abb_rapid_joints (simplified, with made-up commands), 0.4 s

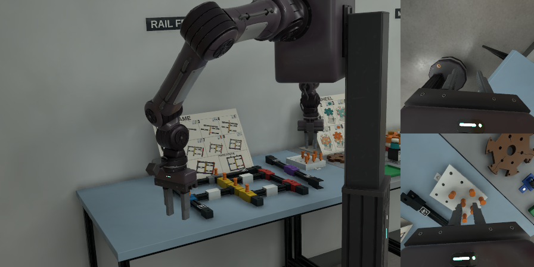R joints 14 87 -72 74 -32 11 -17, 225 -623 93, 0 0 -100, -99 -17 0, 25. L joints 57 85 -99 111 -50 -17 10, 299 393 153, 0 0 -100, 98 -17 0, 44. Torso joints 900. Base. Camera -315 1323 602, 48 -85 -21, -87 -48 -6
T_ROB_R: MoveAbsJ [13.6,87.1,-71.8,73.9,-32.5,11.0,-17.5], v10, fine, tool0;
T_ROB_R: g_MoveTo 24.6;
T_ROB_L: MoveAbsJ [56.9,84.7,-99.1,110.7,-50.3,-16.6,10.3], v10, fine, tool0;
T_ROB_L: g_MoveTo 44.4;
Set_torso [900.1];
Set_base [0.0,0.0,0.0];

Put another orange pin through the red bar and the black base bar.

T_ROB_R: MoveAbsJ [13.8,85.6,-71.7,72.6,-32.7,10.7,-17.9], v30, fine, tool0;
T_ROB_L: MoveAbsJ [56.9,84.6,-99.0,110.7,-50.4,-16.6,10.4], v10, fine, tool0;
